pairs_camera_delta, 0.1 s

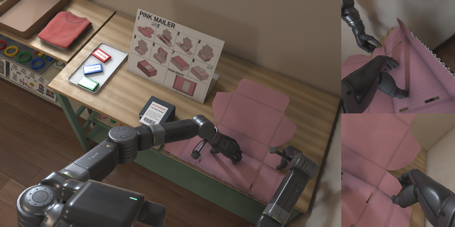R 434 195 1230, -17 52 84, 48 -70 53, 32, tips 15 24 124, 21 71 126, 4 70 125, -13 71 122, -28 72 109. L 217 176 1275, 8 40 91, -90 -37 24, 83, tips 15 2 125, 21 -95 125, 4 -96 125, -12 -97 122, -27 -97 106. Base. Camera 1924, 1 -54 -84

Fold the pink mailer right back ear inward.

R: position x=-11 y=+6 z=-15 rotation rx=+2.1 ry=-4.4 rz=-6.6 grip=-1 thumb thumb_x=+0 thumb_y=+0 thumb_z=+0 index index_x=+0 index_y=-2 index_z=-1 middle middle_x=+0 middle_y=+0 middle_z=+0 ring ring_x=+0 ring_y=-1 ring_z=+0 little little_x=+0 little_y=+0 little_z=+0 | L: position x=-6 y=+11 z=+13 rotation rx=+0.2 ry=-0.8 rz=+1.0 grip=-15 thumb thumb_x=+4 thumb_y=-11 thumb_z=+1 index index_x=+3 index_y=+9 index_z=+1 middle middle_x=+0 middle_y=+1 middle_z=+0 ring ring_x=+0 ring_y=+0 ring_z=+0 little little_x=+0 little_y=+0 little_z=+1 | base forward=+0 left=+0 turn_left=+0.0
